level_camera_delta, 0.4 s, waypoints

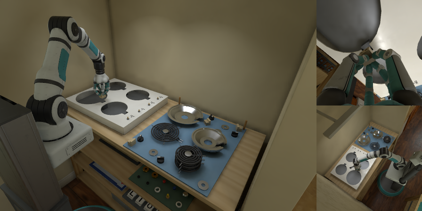R -384 624 1212, -1 100 0, 82 1 -58, 8, tips 0 -14 147, 23 -8 146, 7 9 146, -7 9 146, -23 -7 146. Base. Camera 761, 1 51 86, 100 -2 0

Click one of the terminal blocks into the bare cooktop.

R498534498502500503492t500517490i478503488m494485491r507485490l522504488 B500500500
